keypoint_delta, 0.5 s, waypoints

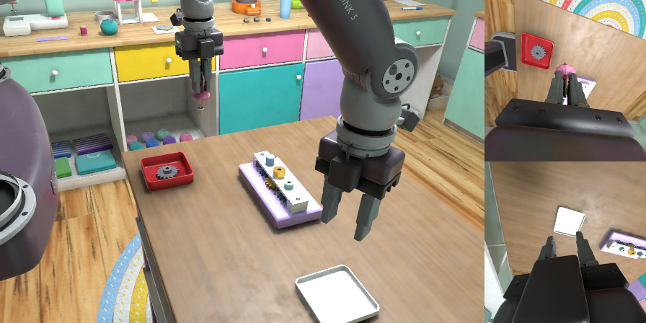R 154 381 446, 0 100 0, -74 0 67, 42. L -85 381 909, 1 100 -1, 88 -1 47, 14. Base. Camera 594, 1 54 84, 100 -3 0

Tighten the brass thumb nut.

R505503498498500500498499500 L505501497493499499504499505 B516459443
